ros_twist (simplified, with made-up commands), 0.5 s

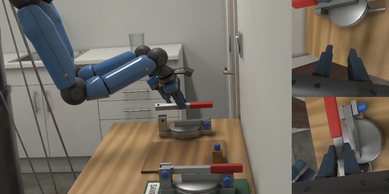R 592 -63 120, 40 29 -87, -16 -91 -38, 17. L 573 59 114, 45 -38 -81, -79 25 -56, 32. Base. Camera 324 -1852 584, 7 97 -23, 99 -9 -7

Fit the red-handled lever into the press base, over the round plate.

right_twist: {linear: {x: -0.014, y: 0.021, z: 0.024}, angular: {x: 0.53, y: -0.10, z: -0.04}}
right_gripper: {position: 0.000}
left_twist: {linear: {x: 0.042, y: -0.019, z: 0.033}, angular: {x: 0.00, y: -0.30, z: -0.60}}
left_gripper: {position: 0.032}
cmd_vel: {linear: {x: 0.000, y: 0.000}, angular: {z: 0.000}}
